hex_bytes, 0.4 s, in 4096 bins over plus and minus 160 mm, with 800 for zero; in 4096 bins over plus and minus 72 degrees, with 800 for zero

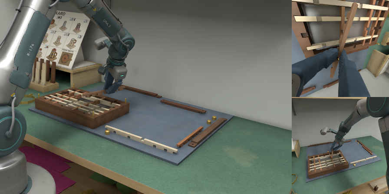R -133 404 1272, -23 90 38, -55 -44 71, 8. Base. Camera 506, 2 32 95, 100 -6 0

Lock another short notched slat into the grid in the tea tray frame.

A105F47CC7DC8BC656FFF800800800
